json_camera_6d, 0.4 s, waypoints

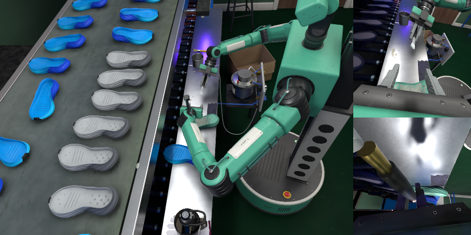R 162 -195 1592, -29 94 18, 95 30 -4, 15. L 101 -62 1405, 27 -36 89, 96 11 -25, 58. Base. Camera 1920, -11 -61 -78
{"right": {"position": [0.162, -0.195, 1.592], "rotation": [0.095, -0.163, 0.982, 0.954, 0.298, -0.043], "gripper": 0.015}, "left": {"position": [0.101, -0.062, 1.405], "rotation": [0.011, -0.928, -0.373, 0.962, 0.111, -0.249], "gripper": 0.058}, "base": [0.000, 0.000, 0.000]}

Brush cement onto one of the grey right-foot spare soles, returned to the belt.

{"right": {"position": [0.168, -0.275, 1.603], "rotation": [-0.539, -0.402, 0.741, 0.785, 0.079, 0.614], "gripper": 0.000}, "left": {"position": [0.085, -0.027, 1.303], "rotation": [-0.266, -0.782, -0.563, 0.961, -0.171, -0.217], "gripper": 0.110}, "base": [0.000, 0.000, 0.000]}
